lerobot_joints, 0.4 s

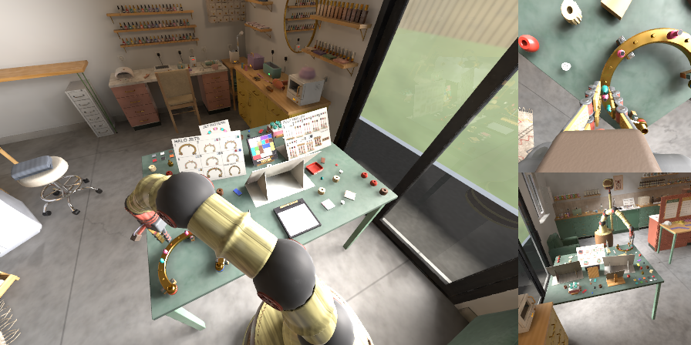R joints -35 33 28 72 0 47 77, 583 393 115, 0 0 -100, -67 -75 0, 15. Torso joints 277. Base. Camera 54 165 949, 64 -29 -72, -41 -91 1
{"j1.pos": -35.4, "j2.pos": 33.0, "j3.pos": 28.0, "j4.pos": 71.8, "j5.pos": 0.1, "j6.pos": 46.5, "j7.pos": 77.0, "grip.pos": 11, "t1.pos": 276.8, "forward.pos": 0.0, "left.pos": 0.0, "turn_left.pos": 0.0}

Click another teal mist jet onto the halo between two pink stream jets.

{"j1.pos": -35.3, "j2.pos": 33.7, "j3.pos": 28.5, "j4.pos": 71.7, "j5.pos": 0.1, "j6.pos": 45.3, "j7.pos": 77.0, "grip.pos": 0, "t1.pos": 276.9, "forward.pos": 0.1, "left.pos": -0.2, "turn_left.pos": 0.0}
